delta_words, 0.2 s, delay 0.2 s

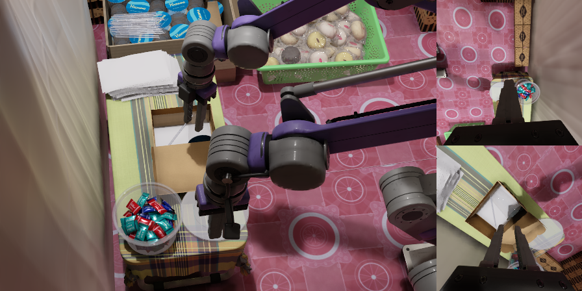R -43 1270 946, -8 99 -8, 73 0 -68, 24. L 5 1100 579, -9 100 0, -97 -9 -22, 0. Camera 1619, 1 82 57, 100 -1 0

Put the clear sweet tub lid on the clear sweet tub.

R right 56 near 33 tipnear 2 ccw 3 tipleft 2 L left 13 down 68 away 31 cw 14 tipleft 9
